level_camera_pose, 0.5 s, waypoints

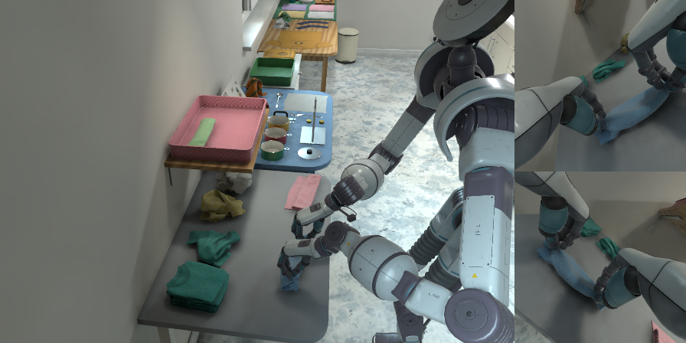R 159 1089 1182, -13 99 3, -99 -13 -2, 0, tips 22 47 154, 30 67 156, 6 65 155. L 106 1088 1029, -16 99 1, 94 15 -31, 0, tips 22 -52 153, 30 -72 154, 5 -65 154. Base. Camera 1892, -1 56 83, 100 1 0
R540772546487599503401487498000t500500500i500500500m500500500 L526772507484599501594515469000t500500500i500500500m500500500 B500500500

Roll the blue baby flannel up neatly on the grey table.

R537767546491600502400491497000t500512496i499491496m500496498 L528767507490600501594509468000t501493498i500505498m500502499
